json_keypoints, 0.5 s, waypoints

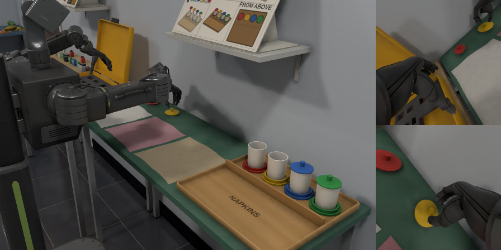R 627 120 49, 0 0 -100, 97 26 0, 35, tips 13 16 105, 20 63 106, 5 63 106, -8 34 55, -18 33 50. L 415 405 182, 0 0 -100, -100 0 0, 81, tips 13 10 103, 18 -89 104, 3 -90 105, -11 -90 102, -24 -88 86. Base. Camera -230 -1193 645, 53 74 -41, 81 -59 0
{"right": {"points": [627.0, 119.8, 169.4, 600.5, 113.0, 49.4, 653.7, 127.1, 49.4], "thumb": [12.6, 15.6, 104.6], "index": [20.5, 62.8, 106.0], "middle": [5.1, 63.5, 105.7], "ring": [-8.3, 33.9, 55.4], "little": [-18.3, 32.6, 49.7]}, "left": {"points": [415.5, 404.9, 301.9, 365.0, 404.8, 182.0, 465.6, 404.8, 181.8], "thumb": [12.6, 10.4, 103.3], "index": [17.7, -89.1, 104.2], "middle": [3.4, -89.5, 105.2], "ring": [-10.5, -90.1, 102.1], "little": [-23.7, -87.9, 85.7]}, "base": [0.0, 0.0, 0.000]}

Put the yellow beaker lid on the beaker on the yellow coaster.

{"right": {"points": [627.1, 120.8, 150.2, 600.7, 114.2, 30.1, 653.9, 128.3, 30.3], "thumb": [12.6, 15.2, 104.6], "index": [20.4, 62.7, 105.9], "middle": [5.0, 63.9, 105.6], "ring": [-8.4, 33.9, 55.0], "little": [-18.1, 32.5, 49.7]}, "left": {"points": [415.6, 404.6, 301.9, 365.1, 404.7, 182.0, 465.7, 404.7, 181.8]}, "base": [-0.1, 0.0, 0.000]}
